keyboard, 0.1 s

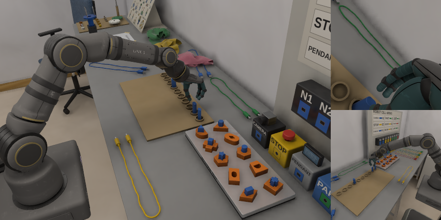R 66 554 882, 0 100 1, 94 0 34, 20, tips 13 23 105, 20 56 106, 6 56 106. Base. Camera 635, -4 56 82, 100 7 0

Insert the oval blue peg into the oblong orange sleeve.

> f4
